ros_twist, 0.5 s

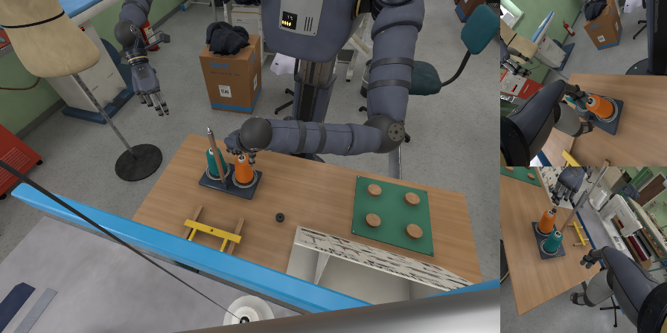R 451 -330 261, 0 0 -100, 58 82 0, 62, tips 15 8 125, 24 85 126, 6 85 126, -10 40 66, -21 39 60. L 452 15 199, 2 -1 -100, 50 87 0, 39, tips 15 -20 125, 24 -74 126, 6 -74 126, -10 -40 66, -21 -39 59. Base. Camera 804 303 758, -47 -37 -80, -55 83 -6

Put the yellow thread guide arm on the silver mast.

right_twist: {linear: {x: 0.000, y: 0.000, z: 0.000}, angular: {x: 0.00, y: 0.00, z: 0.00}}
right_gripper: {position: 0.062}
right_thumb: {thumb_x: 0.000, thumb_y: 0.000, thumb_z: 0.000}
right_index: {index_x: 0.000, index_y: 0.000, index_z: 0.000}
right_middle: {middle_x: 0.000, middle_y: 0.000, middle_z: 0.000}
right_ring: {ring_x: 0.000, ring_y: 0.000, ring_z: 0.000}
right_little: {little_x: 0.000, little_y: 0.000, little_z: 0.000}
left_twist: {linear: {x: 0.090, y: 0.137, z: 0.013}, angular: {x: -0.01, y: 0.01, z: 1.17}}
left_gripper: {position: 0.035}
left_thumb: {thumb_x: 0.000, thumb_y: -0.003, thumb_z: -0.001}
left_index: {index_x: 0.000, index_y: 0.000, index_z: 0.000}
left_middle: {middle_x: 0.000, middle_y: 0.000, middle_z: -0.001}
left_ring: {ring_x: 0.000, ring_y: 0.000, ring_z: 0.000}
left_little: {little_x: 0.000, little_y: 0.000, little_z: 0.000}
cmd_vel: {linear: {x: 0.000, y: 0.000}, angular: {z: 0.000}}
